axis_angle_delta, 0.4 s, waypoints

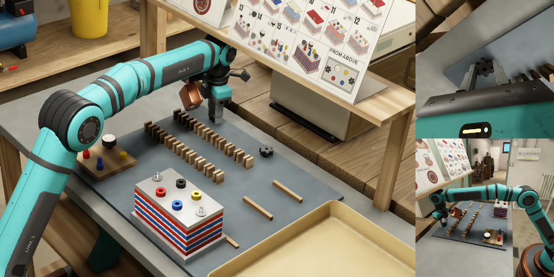R 964 99 31, 1 0 -100, -36 -93 0, 36. Base. Camera -331 -1087 1146, 60 56 -56, 71 -71 5

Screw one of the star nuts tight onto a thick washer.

position: -1.6 -1.0 3.2; rotation: 0.09 -1.00 0.03 20.0; gripper: 0.0
base: 0.0 0.0 0.0
